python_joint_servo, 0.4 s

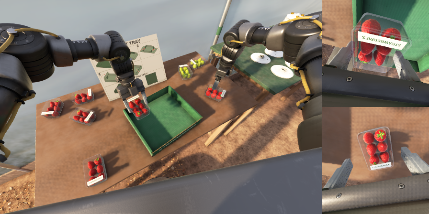R joints 97 36 -126 62 -65 19 -109, 616 -444 116, 0 0 -100, 74 -68 0, 98. L joints 95 3 -112 72 -69 36 5, 504 30 147, -37 -16 -91, 41 -91 0, 78. Torso joints 824. Base. Camera 122 -14 659, 57 -10 -82, -18 -98 0
right.servo_j([1.697, 0.632, -2.191, 1.080, -1.129, 0.338, -1.907])
right.gripper.move(0.098)
left.servo_j([1.663, 0.055, -1.960, 1.263, -1.196, 0.621, 0.088])
left.gripper.move(0.078)
torso.move(0.824)
base.move(0.000, 0.000, 0.000)

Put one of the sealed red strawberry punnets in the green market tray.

right.servo_j([1.697, 0.633, -2.191, 1.081, -1.128, 0.339, -1.908])
left.servo_j([1.622, 0.022, -1.985, 1.193, -1.173, 0.610, 0.070])
left.gripper.move(0.075)
